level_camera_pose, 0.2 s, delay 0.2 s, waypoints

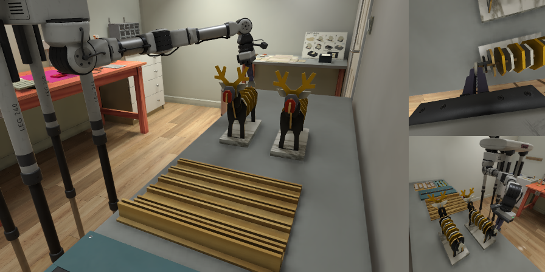R 207 280 1247, 19 98 -6, -37 1 -93, 4. Base. Camera 493, -1 41 91, 100 2 0
R552570562519598494463501407004 B500500500

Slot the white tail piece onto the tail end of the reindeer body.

R552573562519598493463501407000
